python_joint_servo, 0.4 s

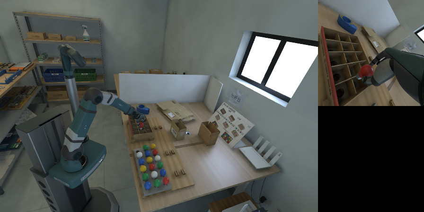R joints -73 23 111 3 -3, 220 559 922, 6 9 -99, 26 96 10, 25, tips 15 20 124, 15 74 125, 6 45 62. Torso joints 559. Base. Camera 692 -426 1761, -27 82 -51, 93 37 10
arm.servo_j([-1.268, 0.405, 1.939, 0.054, -0.046])
arm.gripper.move(0.025)
arm.move_thumb(0.015, 0.020, 0.124)
arm.move_index(0.015, 0.074, 0.125)
arm.move_middle(0.006, 0.045, 0.062)
torso.move(0.559)
base.move(0.000, 0.000, 0.000)

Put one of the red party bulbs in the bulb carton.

arm.servo_j([-1.371, 0.619, 1.585, 0.188, -0.042])
arm.gripper.move(0.010)
arm.move_thumb(0.016, 0.027, 0.124)
arm.move_index(0.016, 0.066, 0.124)
